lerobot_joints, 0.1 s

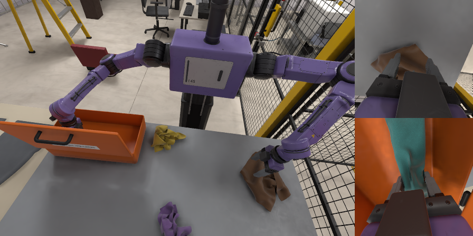R joints 148 119 31 92 -85 -90 -80, 387 -603 897, 21 1 -98, 98 6 21, 56. L joints 136 70 22 120 -59 -62 -40, 406 288 953, 0 -26 -97, -100 0 0, 70. Torso joints 837. Base. Camera 748 -62 1657, -62 -5 -78, -14 99 4
{"right_j1.pos": 148.4, "right_j2.pos": 119.3, "right_j3.pos": 31.1, "right_j4.pos": 92.3, "right_j5.pos": -84.9, "right_j6.pos": -90.2, "right_j7.pos": -79.9, "right_grip.pos": 59, "left_j1.pos": 135.5, "left_j2.pos": 70.3, "left_j3.pos": 21.8, "left_j4.pos": 120.4, "left_j5.pos": -58.7, "left_j6.pos": -62.1, "left_j7.pos": -39.6, "left_grip.pos": 74, "t1.pos": 836.8, "forward.pos": 0.0, "left.pos": 0.0, "turn_left.pos": 0.0}

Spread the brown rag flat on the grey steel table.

{"right_j1.pos": 146.2, "right_j2.pos": 117.5, "right_j3.pos": 35.0, "right_j4.pos": 94.1, "right_j5.pos": -80.7, "right_j6.pos": -96.6, "right_j7.pos": -75.9, "right_grip.pos": 59, "left_j1.pos": 135.8, "left_j2.pos": 70.4, "left_j3.pos": 21.8, "left_j4.pos": 120.5, "left_j5.pos": -58.6, "left_j6.pos": -62.3, "left_j7.pos": -39.5, "left_grip.pos": 74, "t1.pos": 836.0, "forward.pos": 0.0, "left.pos": 0.0, "turn_left.pos": 0.0}
